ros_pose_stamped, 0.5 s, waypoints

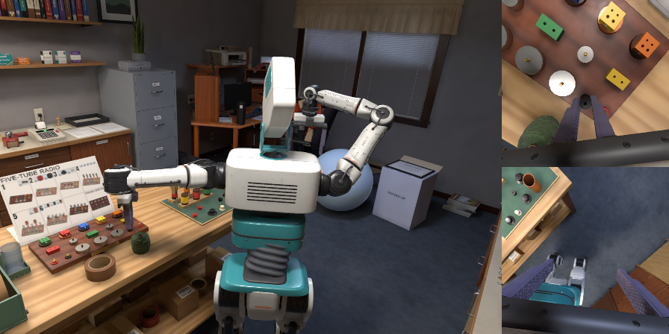R 341 -150 406, 0 0 -100, 0 -100 0, 128. L 179 613 58, 0 0 -100, 99 14 0, 23. Base. Camera -1086 44 884, 93 3 -37, 5 -100 5
right_pose: {position: {x: 0.3413, y: -0.1499, z: 0.4063}, orientation: {x: -1.000, y: 0.000, z: 0.000, w: 0.000}}
right_gripper: {position: 0.1280}
left_pose: {position: {x: 0.1790, y: 0.6126, z: 0.0576}, orientation: {x: -0.656, y: -0.755, z: 0.000, w: 0.000}}
left_gripper: {position: 0.0228}
base: {forward: 0.0000, left: 0.0000, turn_left: 0.000}

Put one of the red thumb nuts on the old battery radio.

left_pose: {position: {x: 0.1790, y: 0.6126, z: 0.0596}, orientation: {x: -0.656, y: -0.755, z: 0.000, w: 0.000}}
left_gripper: {position: 0.0388}
